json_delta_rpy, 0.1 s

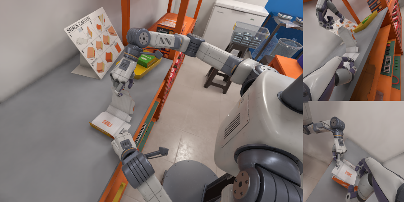R 540 28 147, 0 5 -100, 1 100 5, 29, tips 16 16 107, 16 78 108, 6 43 73, -10 41 64, -21 39 57. L 446 166 -9, 21 -16 -97, -78 57 -26, 0, tips 33 -78 95, 29 -110 121, 5 -40 64, -10 -37 59, -22 -38 55. Base. Camera 282 397 579, 24 -65 -72, -88 -45 11

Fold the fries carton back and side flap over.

{"right": {"position": {"x": 1.5, "y": -18.8, "z": -1.1}, "rotation": {"roll": 3.6, "pitch": -0.1, "yaw": 0.0}, "ring": {"ring_x": 0.1, "ring_y": -0.3, "ring_z": 1.0}, "little": {"little_x": -0.1, "little_y": 0.1, "little_z": 1.0}}, "left": {"index": {"index_x": -1.0, "index_y": 1.1, "index_z": 0.1}}}
